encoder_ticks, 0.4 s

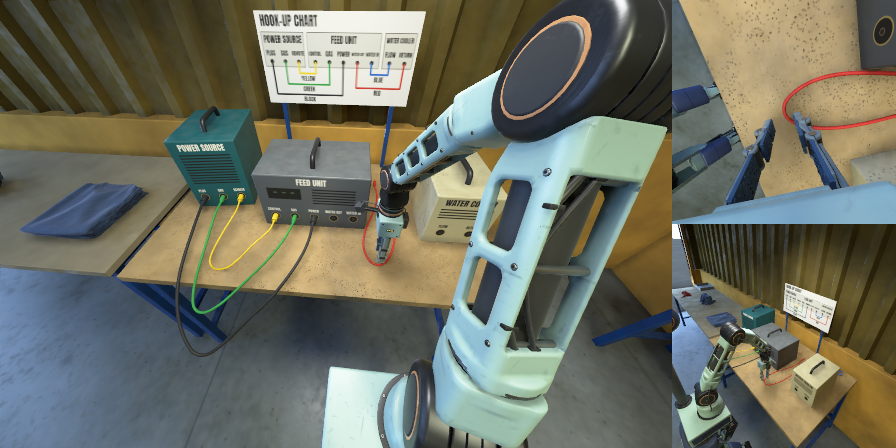R joints 12 25 21 119 -14 39 -73, 442 42 83, 0 0 -100, 100 1 0, 35. Torso joints 345. Base. Camera 0 143 662, 69 7 -72, 10 -100 0
2183,2327,2284,3399,1893,2494,1222,35,345,0,0,2048

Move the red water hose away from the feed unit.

2174,2376,2270,3416,1864,2432,1225,35,345,0,0,2048
